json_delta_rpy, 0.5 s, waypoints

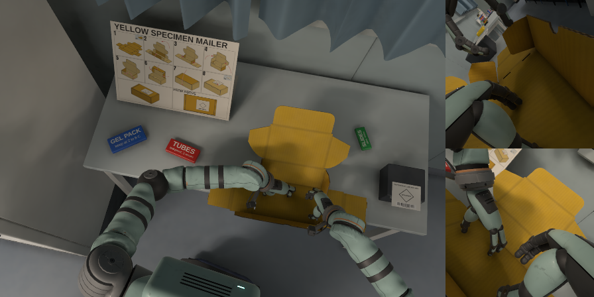R 459 -185 897, -10 20 -97, 93 38 -2, 45, tips 13 11 105, 17 68 105, 3 68 105. L 481 -81 814, 0 0 -100, -37 93 -1, 68, tips 12 0 105, 17 -80 106, 3 -81 105. Base. Camera 130 -23 2070, 33 13 -94, 37 -93 0

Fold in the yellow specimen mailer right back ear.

{"right": {"position": {"x": -31.7, "y": 4.6, "z": 5.3}, "rotation": {"roll": -13.6, "pitch": 1.7, "yaw": 2.4}, "grip": 0.71, "thumb": {"thumb_x": -0.1, "thumb_y": -8.0, "thumb_z": 0.0}, "index": {"index_x": 0.0, "index_y": 7.5, "index_z": 0.0}, "middle": {"middle_x": 0.0, "middle_y": 6.4, "middle_z": 0.0}}, "left": {"position": {"x": -0.4, "y": 1.6, "z": -8.1}, "rotation": {"roll": 0.3, "pitch": 0.3, "yaw": 0.1}, "grip": 0.85, "thumb": {"thumb_x": 0.8, "thumb_y": 0.5, "thumb_z": 0.1}, "index": {"index_x": 0.1, "index_y": 0.3, "index_z": 0.1}, "middle": {"middle_x": -0.4, "middle_y": 1.2, "middle_z": 0.3}}, "base": {"forward": -0.2, "left": 0.0, "turn_left": 0.0}}
